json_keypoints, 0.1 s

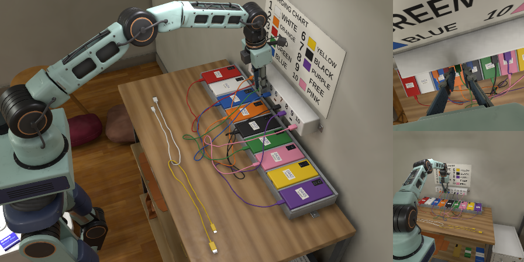R 752 137 183, 19 2 -98, 10 -100 0, 22. Base. Camera 240 -873 1087, 19 68 -71, 96 -28 -1
{"arm": {"points": [728.6, 135.7, 300.5, 749.8, 158.5, 182.7, 753.9, 116.5, 182.9]}, "base": [0.0, 0.0, 0.000]}

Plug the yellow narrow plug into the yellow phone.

{"arm": {"points": [728.7, 135.1, 303.6, 749.3, 161.8, 185.8, 754.3, 112.0, 186.0]}}
